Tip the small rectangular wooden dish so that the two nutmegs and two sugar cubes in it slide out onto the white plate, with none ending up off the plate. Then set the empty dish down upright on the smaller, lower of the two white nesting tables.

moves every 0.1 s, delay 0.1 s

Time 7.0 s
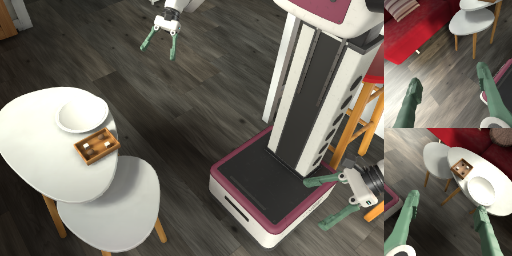C549 R472678489467566433408492538100e540607532 L575678342423563493494505600100e659622383

R500520500e500520500 L500520500e500520500
R500519500e500519500 L500519500e501519499
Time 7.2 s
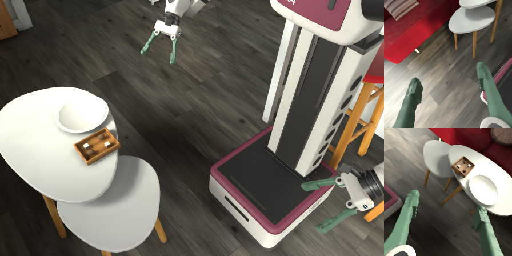C549 R472683488467566433408492538100e540612532 L575683342423563493494505600100e659626383

R500520500e500520500 L500520500e500520500
R500520500e500520500 L501521500e500520500
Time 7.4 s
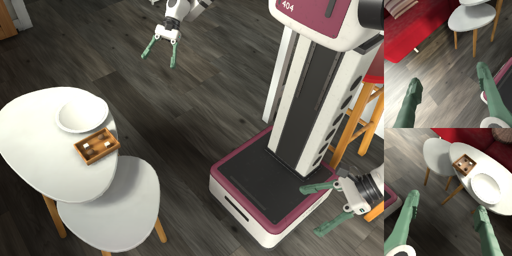C549 R472687488467566433408492538100e540616532 L575687342423563493494505600100e659631383

R500520500e500520500 L500520500e500520500
R500519500e500519501 L500519500e501519499
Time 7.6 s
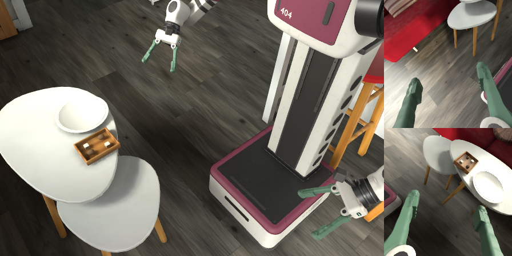C549 R472692488467566433408492538100e540621532 L575692342423563493494505600100e659636383

R500521500e500521500 L500520500e500520500
R500520500e500520500 L500520500e500520500
